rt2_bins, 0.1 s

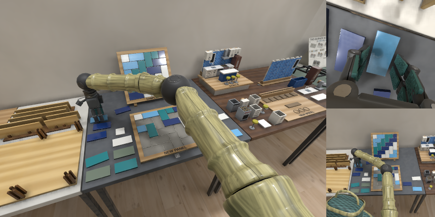R 865 223 31, 0 0 -100, 99 11 0, 56. Base. Camera 134 -18 623, 76 -16 -63, -21 -98 0

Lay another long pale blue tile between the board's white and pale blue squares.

0 128 128 126 128 128 128 127 128 128 128
